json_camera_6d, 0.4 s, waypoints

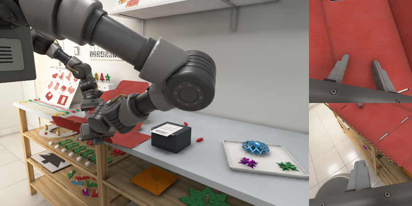R -234 141 782, -38 47 80, 88 -6 46, 0. L -300 99 1037, 25 94 -22, -87 11 -49, 49. Base. Camera 1149, 1 -97 -22
{"right": {"position": [-0.234, 0.141, 0.782], "rotation": [-0.269, -0.881, 0.388, 0.883, -0.065, 0.465], "gripper": 0.000}, "left": {"position": [-0.300, 0.099, 1.037], "rotation": [0.434, -0.315, -0.844, -0.866, 0.111, -0.487], "gripper": 0.049}, "base": [0.000, 0.000, 0.000]}

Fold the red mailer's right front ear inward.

{"right": {"position": [-0.228, 0.149, 0.775], "rotation": [-0.356, -0.845, 0.398, 0.850, -0.116, 0.515], "gripper": 0.000}, "left": {"position": [-0.301, 0.105, 1.036], "rotation": [0.435, -0.316, -0.843, -0.867, 0.108, -0.487], "gripper": 0.050}, "base": [0.000, 0.000, 0.000]}
